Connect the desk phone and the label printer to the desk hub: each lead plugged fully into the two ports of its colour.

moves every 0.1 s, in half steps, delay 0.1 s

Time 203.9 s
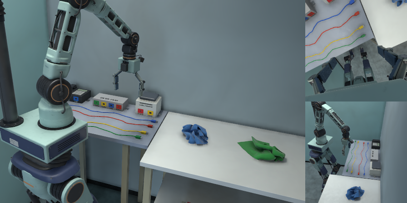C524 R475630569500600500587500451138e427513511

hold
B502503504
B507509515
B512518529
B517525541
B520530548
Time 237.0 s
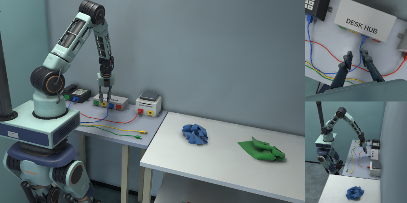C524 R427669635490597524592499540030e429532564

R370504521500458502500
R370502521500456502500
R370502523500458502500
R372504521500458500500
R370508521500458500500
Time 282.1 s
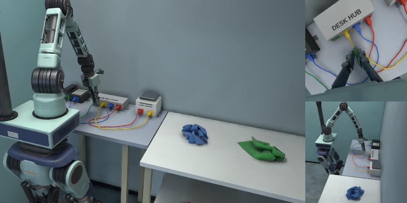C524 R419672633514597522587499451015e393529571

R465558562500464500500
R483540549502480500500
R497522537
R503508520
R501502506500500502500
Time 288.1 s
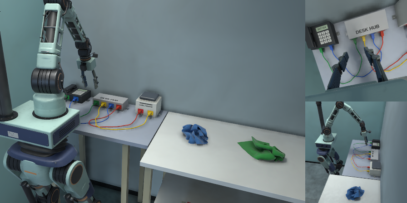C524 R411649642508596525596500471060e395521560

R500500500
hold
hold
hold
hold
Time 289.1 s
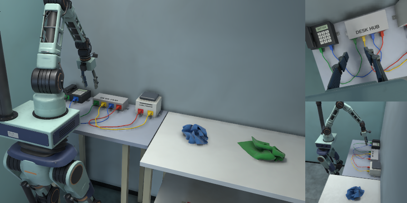C524 R411649642508596525596499472060e395522560

done
